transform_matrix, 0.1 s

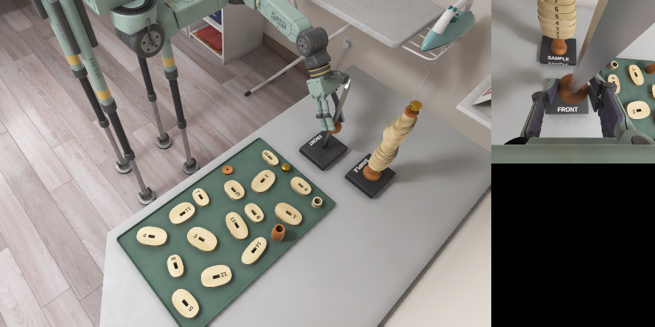R 772 310 156, 66 -10 -75, 0 -99 13, 54. Base. Camera 1085 -377 937, -40 40 -83, 67 74 4
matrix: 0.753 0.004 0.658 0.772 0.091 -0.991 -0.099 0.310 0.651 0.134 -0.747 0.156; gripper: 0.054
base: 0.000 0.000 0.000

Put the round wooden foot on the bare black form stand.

matrix: 0.754 0.004 0.657 0.772 0.090 -0.991 -0.098 0.310 0.651 0.133 -0.747 0.098; gripper: 0.047
